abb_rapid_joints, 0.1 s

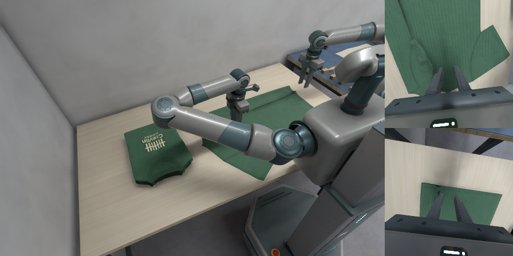R joints 118 53 -110 122 106 -84 -24, 494 -270 112, 0 0 -100, -100 0 0, 35. L joints 111 55 -94 142 107 -89 -3, 383 237 112, 0 0 -100, -100 0 0, 35. Torso joints 560. Base. Camera -280 659 897, 67 -20 -72, -37 -93 -9
T_ROB_R: MoveAbsJ [118.0,53.0,-109.6,122.4,105.7,-84.0,-24.5], vmax, fine, tool0;
T_ROB_R: g_MoveTo 34.9;
T_ROB_L: MoveAbsJ [110.9,54.7,-94.4,141.7,107.3,-88.6,-3.5], vmax, fine, tool0;
T_ROB_L: g_MoveTo 34.6;
Set_torso [560.1];
Set_base [0.0,0.0,0.0];

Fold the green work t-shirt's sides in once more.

T_ROB_R: MoveAbsJ [118.2,53.1,-109.6,122.7,105.8,-84.0,-24.3], vmax, fine, tool0;
T_ROB_L: MoveAbsJ [111.0,54.7,-94.3,142.0,107.3,-88.6,-3.2], vmax, fine, tool0;
Set_base [-3.8,0.0,0.0];
